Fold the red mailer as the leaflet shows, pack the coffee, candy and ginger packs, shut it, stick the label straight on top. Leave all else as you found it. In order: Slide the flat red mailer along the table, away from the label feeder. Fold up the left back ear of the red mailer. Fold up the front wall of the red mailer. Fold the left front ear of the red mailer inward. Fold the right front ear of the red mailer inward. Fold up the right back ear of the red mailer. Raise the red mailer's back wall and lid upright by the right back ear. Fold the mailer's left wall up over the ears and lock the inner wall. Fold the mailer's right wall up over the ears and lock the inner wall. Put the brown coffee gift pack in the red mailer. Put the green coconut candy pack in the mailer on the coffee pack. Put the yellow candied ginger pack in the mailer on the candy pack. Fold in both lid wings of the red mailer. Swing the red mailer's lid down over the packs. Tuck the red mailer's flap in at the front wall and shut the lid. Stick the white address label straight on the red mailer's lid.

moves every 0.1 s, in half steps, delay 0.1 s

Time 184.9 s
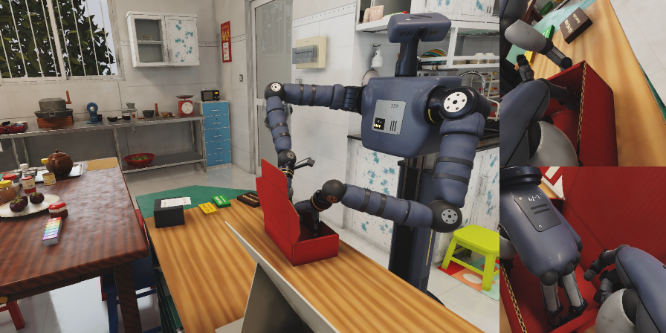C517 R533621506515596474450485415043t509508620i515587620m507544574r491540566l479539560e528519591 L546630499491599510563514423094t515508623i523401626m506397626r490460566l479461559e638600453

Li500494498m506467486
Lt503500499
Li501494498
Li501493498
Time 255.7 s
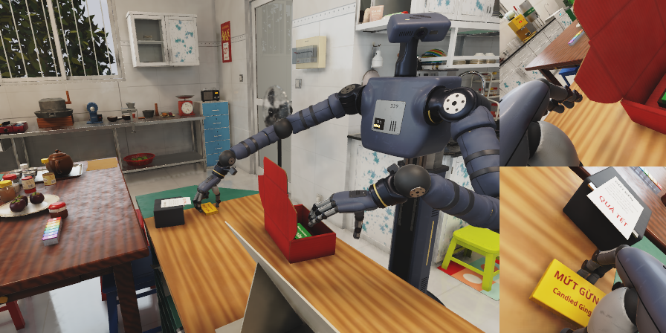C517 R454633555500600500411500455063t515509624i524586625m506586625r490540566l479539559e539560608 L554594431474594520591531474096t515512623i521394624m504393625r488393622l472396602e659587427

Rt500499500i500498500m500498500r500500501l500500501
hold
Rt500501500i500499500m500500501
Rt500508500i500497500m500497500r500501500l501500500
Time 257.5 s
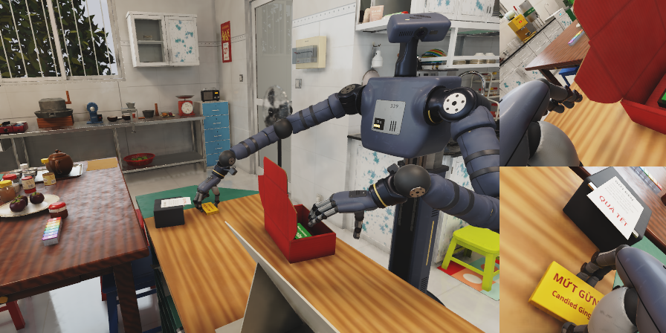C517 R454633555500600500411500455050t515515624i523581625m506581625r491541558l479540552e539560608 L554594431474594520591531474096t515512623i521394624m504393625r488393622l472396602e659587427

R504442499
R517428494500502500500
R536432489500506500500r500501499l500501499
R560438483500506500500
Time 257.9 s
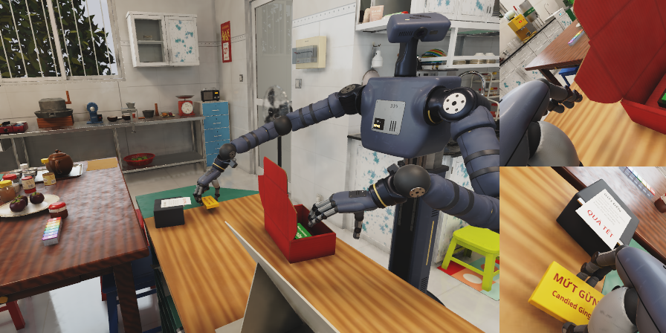C517 R455623555500600500411500455050t515515624i523581625m506581625r490542557l479541551e539557613 L554594431474594520591531474096t515512623i521394624m504393625r488393622l472396602e659587427

R579446478500506500500
R590454473500506500500
R594462472499506498500
R595470469499504498500e512486527
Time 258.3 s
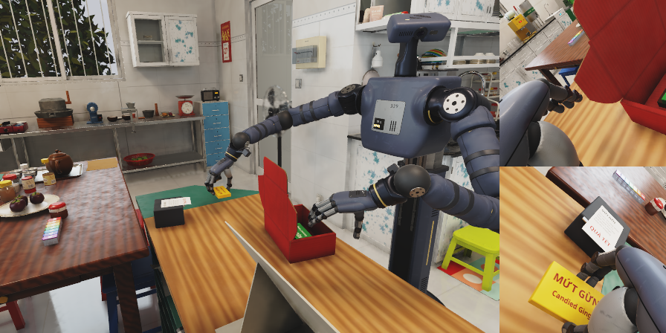C517 R471611550499600500408499460050t515515624i523581625m506581625r490543556l478542551e542553623 L554594431474594520591531474096t515512623i521394624m504393625r488393622l472396602e659587427

R597478469499504498500
R600486472499506498500
R601494474501506497500
R602496477501504497500
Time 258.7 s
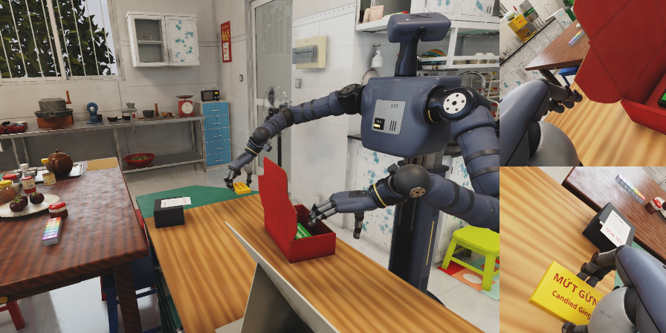C517 R492606544499600500407499464050t515515624i523581625m506581625r490543556l478542551e545551628 L554594431474594520591531474096t515512623i521394624m504393625r488393622l472396602e659587427

R602496477500504500500
R602496477500504500500
R600498472501504497500e493518481
R593498464501506497500
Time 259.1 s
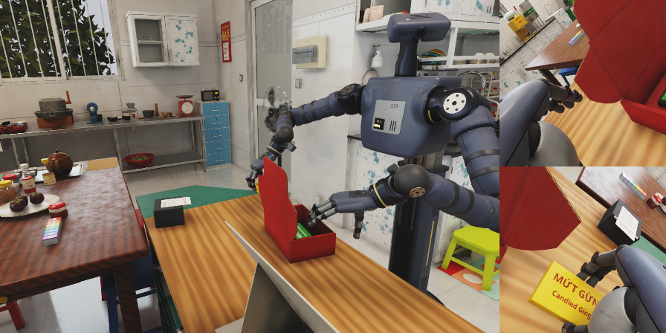C517 R514605539499600500406499467050t515515624i523581625m506581625r490543556l478542551e546554629 L554594431474594520591531474096t515512623i521394624m504393625r488393622l472396602e659587427

R580498452500506500500
R560500436
R538500424501502497500
R525502412e476532398
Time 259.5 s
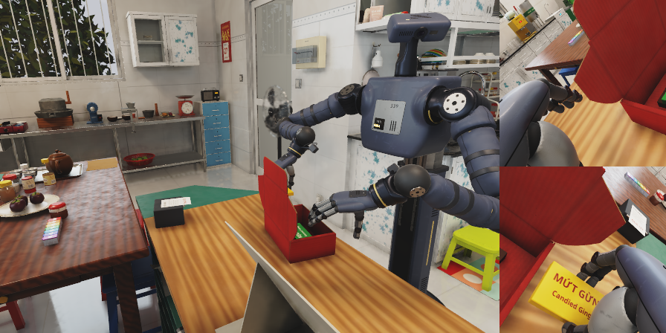C517 R531605529499600500405499470050t515515624i523581625m506581625r490543556l478542551e543562617 L554594431474594520591531474096t515512623i521394624m504393625r488393622l472396602e659587427

R523504404e480526392
R523504400e487524390
R522504398e496520389
R522504396e503516392
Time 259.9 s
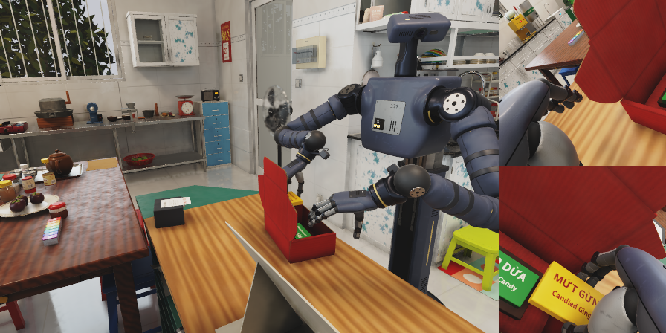C517 R536606509501600501404501471050t515515624i523581625m506581625r490543556l478542551e539568594 L554594431474594520591531474096t515512623i521394624m504393625r488393622l472396602e659588427

R521504405e509510401
R515502441
hold
R498500501498500501500
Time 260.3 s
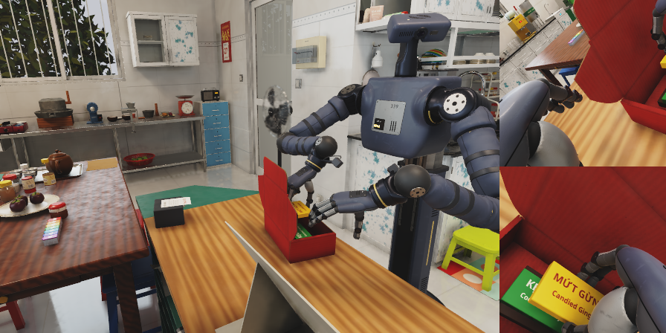C517 R541607490501600501404501471050t515515624i523581625m506581625r490543556l478542551e540570574 L554594431474594520591531474096t515512623i521394624m504393625r488393622l472396602e659588427

hold
Rt500511499m500494499
hold
hold
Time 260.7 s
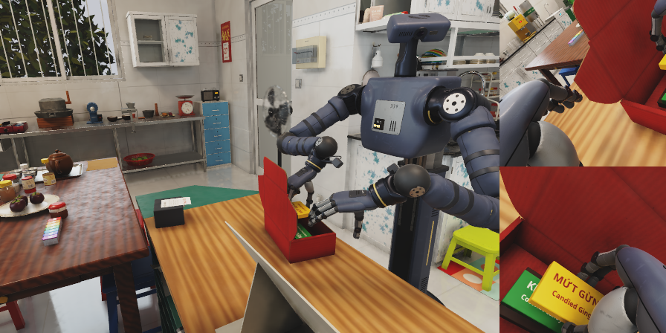C517 R540607490500600500404500471050t515515624i523580625m506581625r490543556l478542551e540570574 L554594431474594520591531474096t515512623i521394624m504393625r488393622l472396602e659588427

R501498502
hold
hold
hold
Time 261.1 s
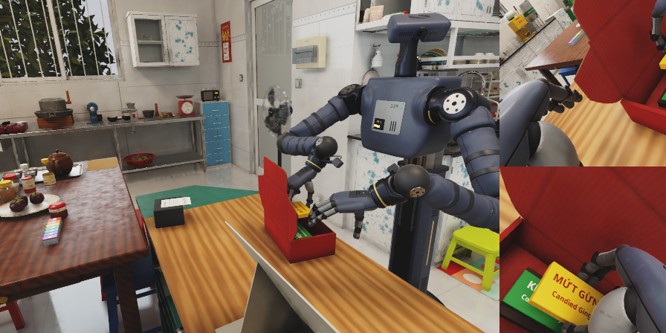C517 R541607490500600500404500471050t515515624i523580625m506580625r490543556l478542551e540570574 L554594431474594520591531474096t515512623i521394624m504393625r488393622l472396602e659588427

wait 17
R500534487 L504500501t500497501i500503501m500503500r500503500l500502501
R498564477 L508502499t500494502i500504501m500504500r500504500l500503502
R498566484 L510502498i500504501m500505500r500504500
R497548492 L510500498t500493501i500506501m500505500r500504500l501505503
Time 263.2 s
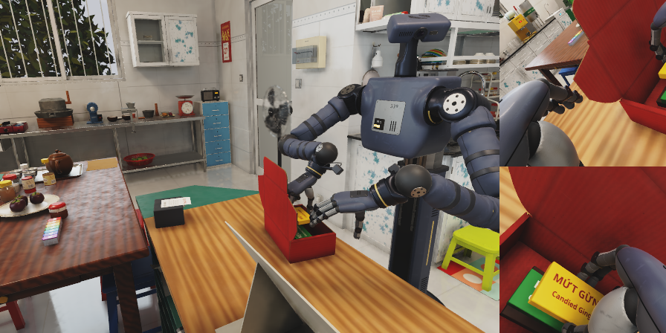C517 R540614488500600500404500471050t515515624i523580625m506580625r490543556l478542551e542573573 L555594431474594520591531474096t515509624i521397625m504396625r488396622l472397603e660588427

R497538499 L508500499500498500500i500506500m500505500r500504500l501503501
R498532501e503506503 L508502499t499496500m500505500r500504500l500504502
R498520501 L510502498t499497500i500503500m500505500r500504500l500504502
Rt500509499i500496500m500496500 L510502498t500496500i500504500m500505500r500504500l500505502
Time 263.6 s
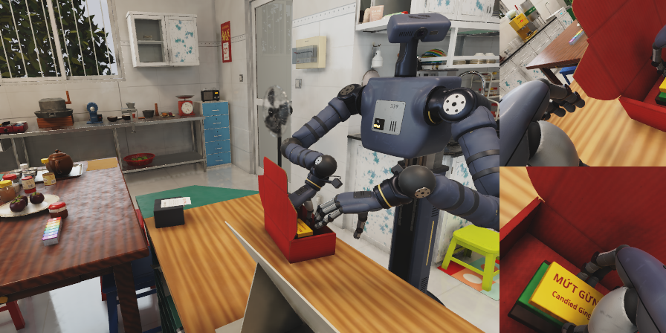C517 R540623487500600500404500471050t515515624i523580625m506580625r490543556l478542551e544576573 L557594431473594520592531474084t515502625i521404626m504402625r488401622l473403606e662588427

Rt500503500i500498500m500499500 L510502498i500505500m500505500r500504500
Rt500499500i500501500m500501500 L510502498t500497500m500505500r500508500l500504501
Rt500498500i500502500m500502500 L510502498t500497500i500504500m500505500r500504500l500504501
Rt500499500i500501500m500501500 L510502498t500493500i500505500m500505500r500507500l500506501
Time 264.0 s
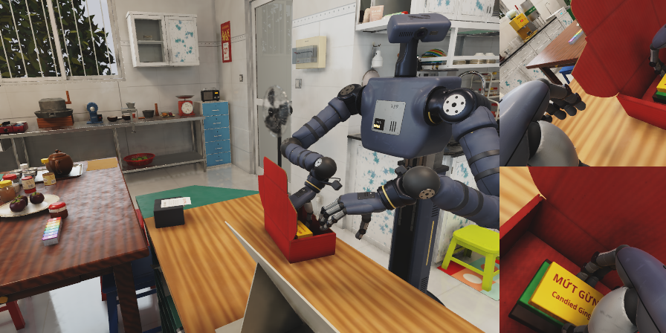C517 R540624487500600500404500471052t514514624i523581625m506581626r490543556l478542551e544576574 L559595431473594520592531474075t515498625i521409625m504408625r488407622l473408608e664588427

Rt500499500i500502500m500501500 L510502498501500502500t500492500m500505500
Rt500494500i500505500m500505500r500499501l500499501 L508502499t500497500i500504500m500505500r500505500
Ri500504500r500497503 L504500501t500497500i500504500m500504500r500504500
Rt501496500i500502500m500503500r500498506l501498505 Lt500498500i500502500m500501500
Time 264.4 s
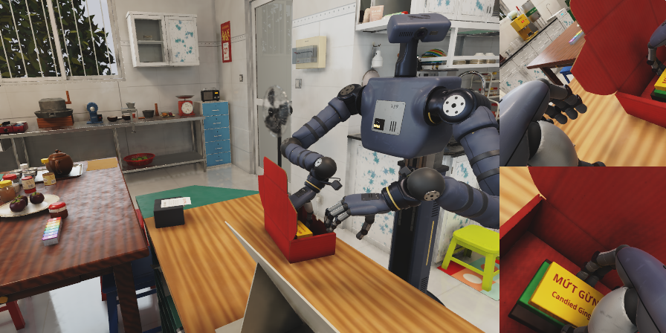C517 R540624487500600500404500471057t514512624i523584625m506583626r490542556l478542551e544576574 L561595430473594520591532475062t515491625i521414625m504414625r488413622l473414609e667588428

Rl500499503 Lt500486499i500507500m500503500
Rl501498506 L500500500t500499500i500502500m500501500
R501494502r500500502 Lt500489499i500507500m500505500
R503462503r500500502l501499504 Lt500506500i500497500m499500500
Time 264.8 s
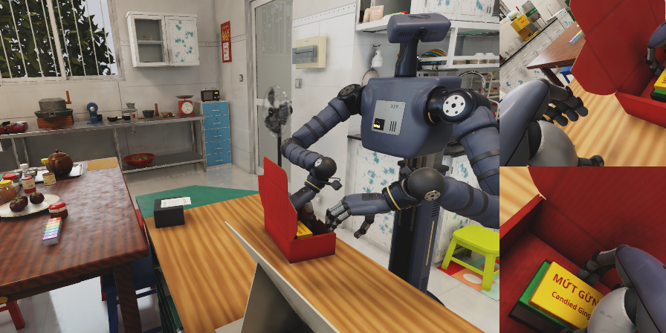C517 R540624487500600500404500471064t515508624i523586625m506587626r490540562l478540555e544576574 L561595430473594520591532475050t515484624i521420626m504417625r488416622l473415609e667588428

R504428511r500500502 Li500497500m500499500
R501426542r500500502 Lm500498500
R495442574r500500502e477474566
R488462585499494503500t500505500i500498500m500497499r500500501e481472588
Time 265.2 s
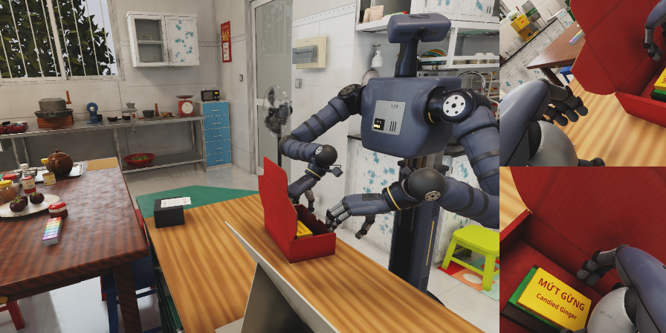C517 R540612491500600500404500471064t515508624i523586625m506587626r490540564l479539559e542573576 L561595430473594520591532475056t515488624i521417626m504417625r488416622l473415609e667588428

R481474582496488506500t500503500i500497500m500497500r500500501 L499498503t500498500i500503500m500502500r500503500l500503500
R479482576494484507500t500501500i501500500m500499500 L490500502501498502500t500494500
R477486570492482507500t500505500i500497500m500497500r500500499 L480500503t500496500m500503500
R476490564492482507500t500503500i500497500m500497500r500500501 L474498505501498504500t500494500i500503500r500503500l500503500
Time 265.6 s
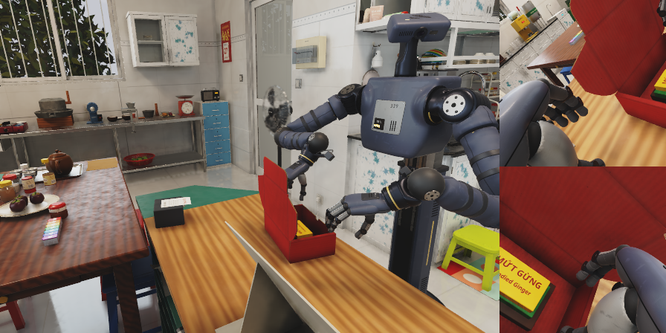C517 R536605508496600497407496464059t515510624i524584625m506584625r490540566l479539559e539567597 L561595430472594520591533475053t515487624i521419626m504419625r488418622l473417609e666588428

R474492563492482507500t500504500i500495500m500495500 L476498504502498506500t501485498i500509499m500505499r500505500l500505500
R474490558492482507500t500504500i500495500m500495500r500500501 L478500504502496506500t500499500i500501500m500501500l500504500
R475488554490482508500i500495500m500495500e525452593 L478500504t500489498i500507499m500505499r500506500l500505500
R472484551486480509500t500504500i500495500m500495500 L476498504501498504500t499503500i500502500m500503500r500503500l500503500
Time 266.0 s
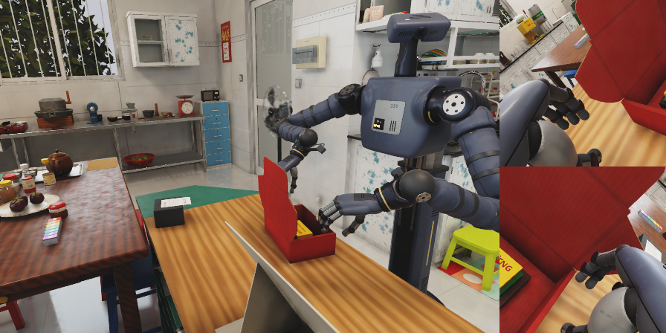C517 R531603522492599490413488452050t515514624i524580626m506579625r490540566l479539559e543560619 L555595431469593521591536477037t516476624i521425625m504422625r488423622l473422609e663589429

R465478549483476512500t500504500i500495500m500495500 L474500505502498506500t500499500i500504500m500505500r500505500l500505500
R457474546480474516500t499504500i500495500m500495500 L470498507500498506500i500502501m500504501
R450472539478474516500t499504500i500495500m500495500 L468498505499498504500t500498501i500504501m500504501r500505500l500504500
R448476526478476516500t500504500i500495500m500495500 L462498507502498506500i500504500m500505500l500503500
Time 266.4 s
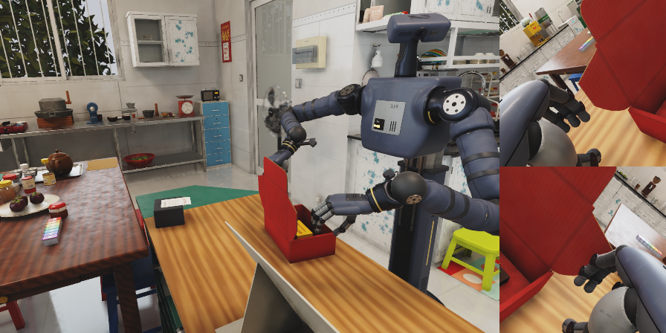C517 R523598531486596476424474440039t515519625i524573626m506573625r490540566l479539559e552549638 L549595432465591522590539479034t515477624i521428625m504427625r488428622l472427609e658591430

R445482507480478516500t500504500i500495500m500495500 L454500508505500507500t500495499i500504499m500502499r500504500l500504500
R444490480483484511500t500505500i500496500 L440500509505502509500t501483495i500510497m500506498e447506519
R439496456484492508500t500505500i500496500m500496500 L427498510506504511500t500499500i500501500m500501500r500503500l500503500e434502522
R435498439486494507500t500505500 L417498513506504511500t500493499i500504500m500502500
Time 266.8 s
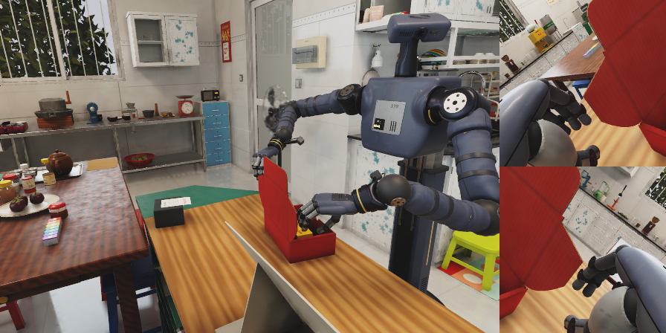C517 R511594533480590461438458434029t515524625i524567626m506567625r490540566l479539559e556544644 L539594434461589524588544480022t515471623i521434625m504431625r488432622l472431609e649592433

R437498438488496507500t500504499i500497499m500498499r500500499 L419498512506504511500t499506503i500498502m500501501
R462496459t500502500i500499500m500499500r499500500 L450498508503502508500t500495499i500503499m500502500
R488498485r499500500 L484498504t502484495i500509497m500506499
Rr500500501 Lt500503501i500499500m500501500
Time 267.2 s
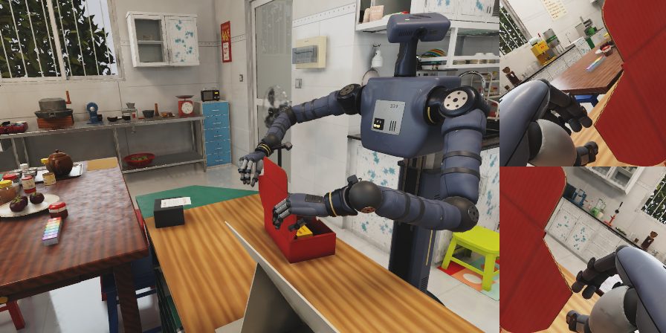C517 R499594521479585453442450436021t515529624i524564625m506565625r490540566l479539559e549551634 L523594437456585529584550479018t515468624i521436625m504434625r488434622l472432609e636590437

hold
hold
hold
R498500501 L499500498
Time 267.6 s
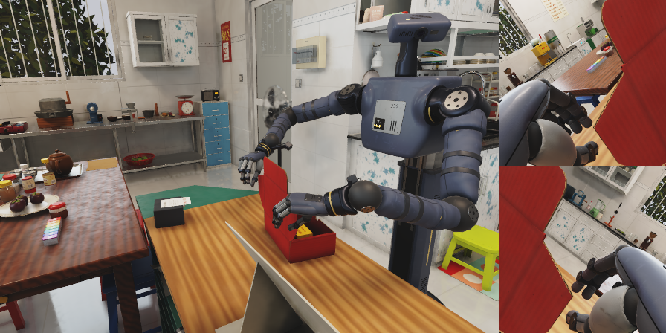C517 R499594521478585453442450436021t515529625i524564626m506564625r490540567l479539559e549551634 L523594437456585528584551479019t515470624i521436625m504435625r488434622l472432609e636590437

R498500501r500500499 L501500497
L501500497
hold
hold
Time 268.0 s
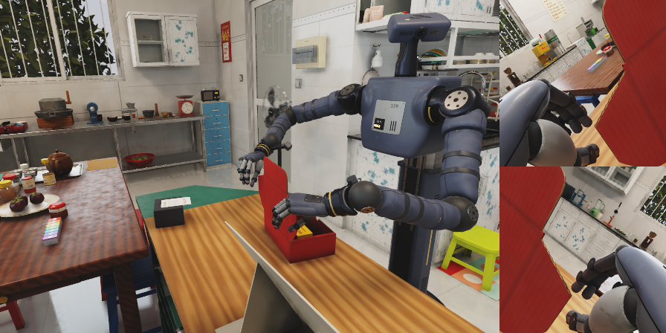C517 R498594521478585453442450436021t515529625i524564626m506564625r490540566l479539559e549551634 L523594436456585528584551479021t515471625i521436625m504435625r488434622l472432609e636590437

hold
R517500489500502500500 L507498519
R532500482500506500500 L513498536500496500500
R533500490501518497500 L519500529501484497500
R523500504501530496500e507524495 L521500511502472495500
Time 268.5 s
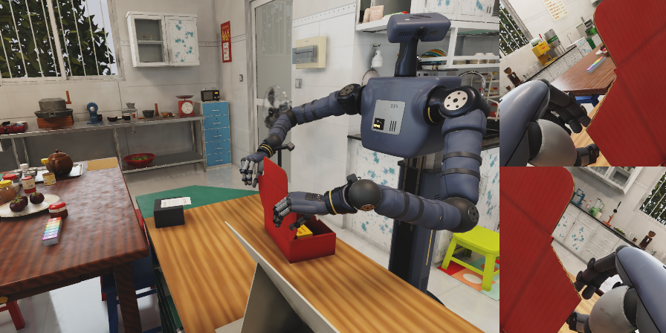C517 R502594519477585453440450438021t515529625i524564626m506564625r490540566l479539559e549553633 L525594440455585528584551480021t515471625i521435625m504435625r488434622l472432609e638592438

R521500510500536494500 L522500503502464493500
R518500508502536493500 L520500503502464493500
R519500506502536493500t503501500 L519500506502464495500
R520502503502536495500 L520500508502464495500t503499499
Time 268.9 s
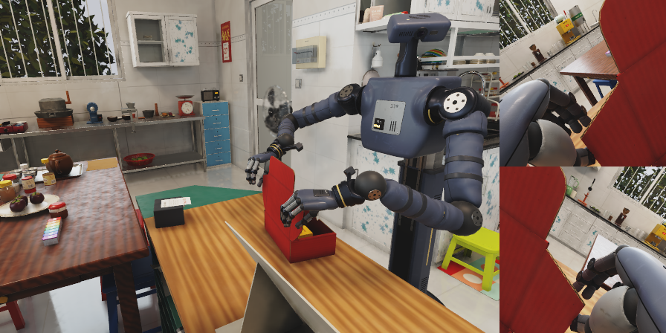C517 R505594521470587460425453453021t513528625i524564626m506564625r490540566l479539559e550558632 L529594441454587518588547501021t513472625i521435625m504435625r488434622l472432609e644597443

R523500500502536495500 L521500511502462493500
R530500495502536493500t505501500 L521502518502462493500t506498499
R536502489502536493500t507501500 L523502528502464493500t507498500e500524559
R541502483500534494500t509501500 L524502536502466493500t509498501e503518548
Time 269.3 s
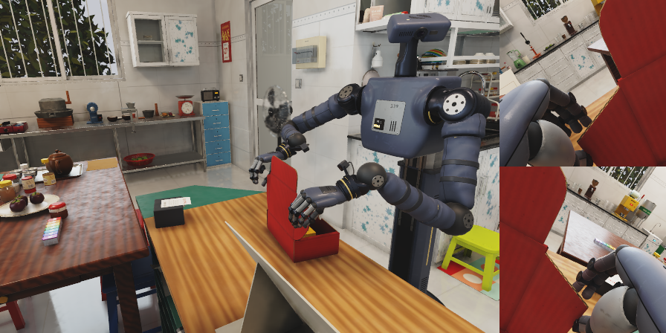C517 R510595522465589470413457474021t510529624i524564626m506564625r490540566l479539559e550566625 L534594442454589506587543526021t510472623i521435625m504435625r488434622l472432609e645603453

R529502485501522496500t509500500 L514502527501478496500t509499501e500510530
Rt507500500 Lt508500501
Rt505499500
L497502503
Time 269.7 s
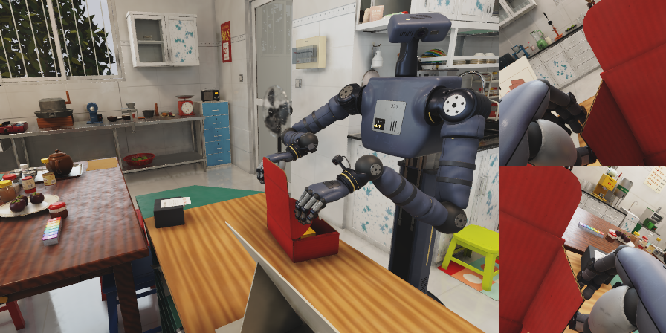C517 R515594521463590476409460489020t517530624i524564626m506564625r490540566l479539559e549573615 L537594446456590500582541539019t516470624i521435625m504435625r488434622l472432609e646605460

Rt502499501
Lt502501500
Rt501497501i500502500m500502500 Lt502503500i500498500m500498500r499499500l500498500
R501502496496498495500t500496500i500503500m500503500 L496502506508502497500t501505500i500497500m500497500r499498500e498496488
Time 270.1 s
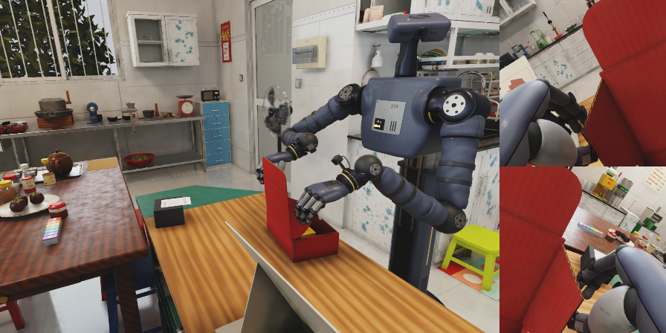C517 R515594521463590476409460489020t518529624i524564626m506564625r490540566l479539559e549573615 L537594446456590500583540539020t518470624i521435625m504435625r488434622l472432609e646605460

R501502491491494488500t500497500i500501500m500501500 L495502508516504496500i500498500m500498500r500498500e497488467
R502502487488492485500t500493500i500504500m500504500 L495502510519506495500t500507500i500496500m500496500r500496500l500496500e494486466
R502500487486492484500t500496500i500501500m500501500 L497502510521506492500i500498500m500498500r500497500l500497500
R502500487485492482500t501491500i500506500m500506500 L497500510521506492500t500508500i500494500m500495500r500495500l500494500
